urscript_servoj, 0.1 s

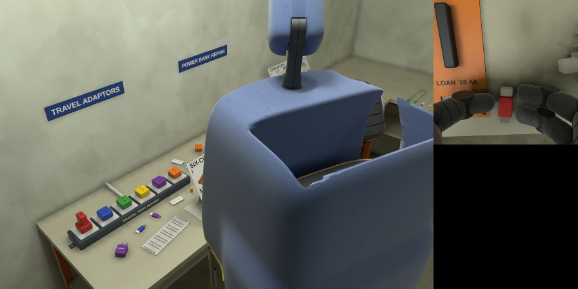R joints 64 49 -74 30 -73 -5 144, 804 -806 9, -1 0 -100, 24 -97 0, 25, tips 0 -25 158, 15 23 160, -15 23 160. Torso joints 916. Base. Camera -545 462 1134, 76 -37 -54, -44 -90 -1
servoj([1.1109, 0.8486, -1.2991, 0.5240, -1.2709, -0.0835, 2.5189])
rq_move(212)
set_thumb([0.000, -0.025, 0.158])
set_index([0.015, 0.023, 0.160])
set_middle([-0.015, 0.023, 0.160])
set_torso([0.916])
set_base([0.000, 0.000, 0.0000])

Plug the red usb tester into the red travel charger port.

servoj([1.1063, 0.8414, -1.2995, 0.5111, -1.2638, -0.0814, 2.5121])
set_middle([-0.015, 0.022, 0.160])
set_base([0.000, 0.000, 0.0001])
